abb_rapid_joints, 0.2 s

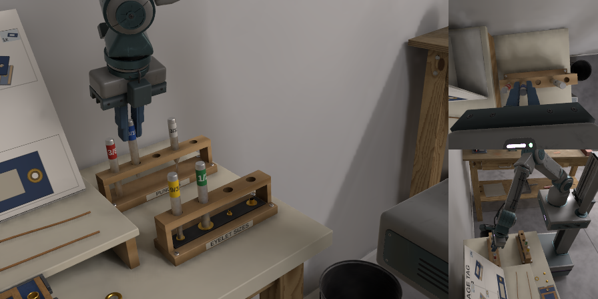R joints -21 45 38 85 -47 54 71, 538 410 126, 28 2 -96, 6 -100 0, 14. Torso joints 538. Camera -175 662 448, 76 -47 -45, -55 -83 -6
MoveAbsJ [-20.7,45.1,37.5,84.7,-47.4,53.9,70.8], vmax, fine, tool0;
g_MoveTo 13.7;
Set_torso [537.6];

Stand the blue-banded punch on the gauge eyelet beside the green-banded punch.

MoveAbsJ [-19.9,42.3,39.0,83.6,-44.8,57.1,68.5], vmax, fine, tool0;
g_MoveTo 0.0;
